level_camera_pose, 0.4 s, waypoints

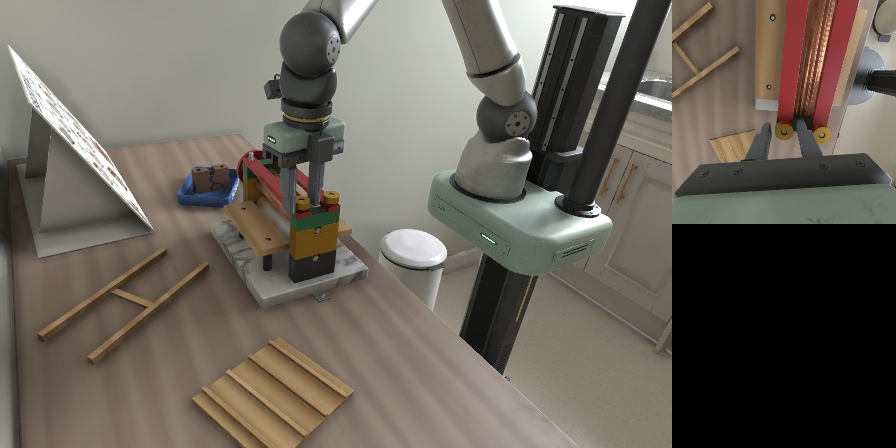R -24 339 645, 0 100 0, 75 0 66, 36. Base. Camera 506, 4 50 86, 100 -8 0
R494585411500600500575500566036 B500500500

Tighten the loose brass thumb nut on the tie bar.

R494585411500600500576500565000
